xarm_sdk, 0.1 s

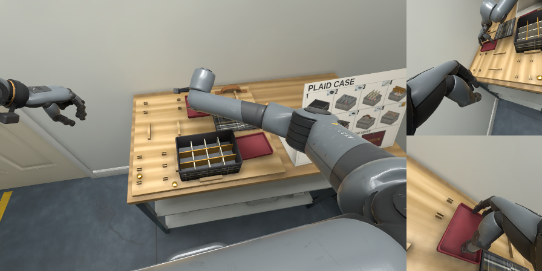R 715 -127 50, 0 -1 -100, 98 -17 0, 54, tips 17 -2 124, 28 94 125, 6 44 75, -13 40 67. L 563 273 214, 2 -1 -100, -68 74 -2, 12, tips 17 -32 124, 25 -61 125, 6 -61 125, -13 -40 67. Base. Head -13 55. Camera 120 -16 651, 56 -13 -82, -22 -98 0
right.set_servo_cartesian([714.6, -127.0, 50.3, 179.7, 0.4, 79.9])
right.set_gripper_position(479)
right.move_thumb(17.1, -1.7, 123.5)
right.move_index(27.9, 94.0, 124.9)
right.move_middle(5.6, 43.6, 74.9)
right.move_ring(-13.1, 40.4, 66.9)
left.set_servo_cartesian([562.7, 273.2, 213.9, -179.0, 0.3, -137.3])
left.set_gripper_position(111)
left.move_thumb(16.7, -32.3, 123.9)
left.move_index(24.8, -61.4, 124.5)
left.move_middle(5.6, -61.2, 124.7)
left.move_ring(-13.1, -40.2, 66.6)
base.move(0.0, 0.0, 0.0)
head.move(-12.7, 55.0)

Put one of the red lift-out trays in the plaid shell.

right.set_servo_cartesian([714.1, -126.9, 38.6, 179.7, 0.4, 79.9])
right.set_gripper_position(477)
right.move_thumb(17.0, -2.5, 123.6)
right.move_index(27.4, 93.5, 124.7)
right.move_middle(5.6, 43.6, 75.0)
right.move_ring(-13.1, 40.4, 67.0)
left.set_servo_cartesian([563.0, 273.5, 213.8, -179.0, 0.3, -137.3])
left.move_thumb(16.5, -32.0, 123.9)
left.move_index(24.3, -61.5, 124.5)
left.move_middle(5.6, -61.3, 124.7)
left.move_ring(-13.3, -39.9, 66.2)
base.move(0.1, 0.0, 0.0)
